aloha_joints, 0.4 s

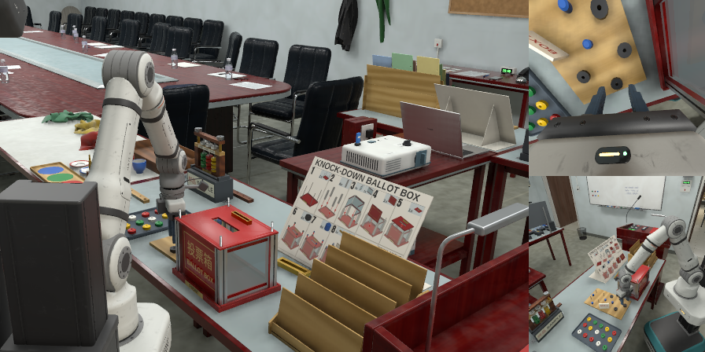R joints 9 25 118 0 37 59, 511 -72 64, 0 0 -100, -93 -37 0, 42. Torso joints 447. Base. Camera -964 -350 755, 95 1 -32, 2 -100 2
[0.157, 0.445, 2.059, -0.002, 0.638, 1.036, 0.38, 0.447, 0.000, 0.000, 0.000]

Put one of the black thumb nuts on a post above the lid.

[0.156, 0.465, 2.059, -0.002, 0.619, 1.037, 0.38, 0.447, 0.000, 0.000, 0.000]
